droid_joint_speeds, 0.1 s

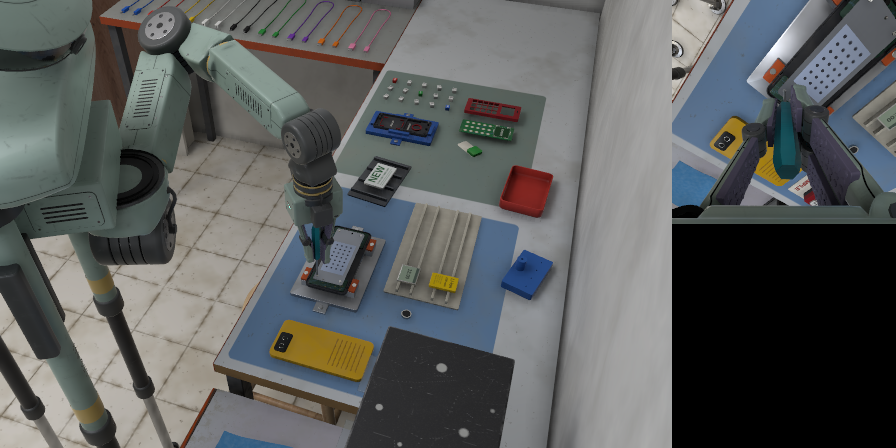R joints -80 111 72 140 63 85 -163, 511 19 101, 0 0 -100, 98 20 0, 12. Torso joints 605. Base. Camera 402 -781 926, 13 72 -69, 98 -19 -1

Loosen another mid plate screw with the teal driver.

[0.00, 0.04, -0.05, -0.02, -0.05, 0.03, -0.04, 1.00, 0.000, 0.000, 0.000, 0.00]
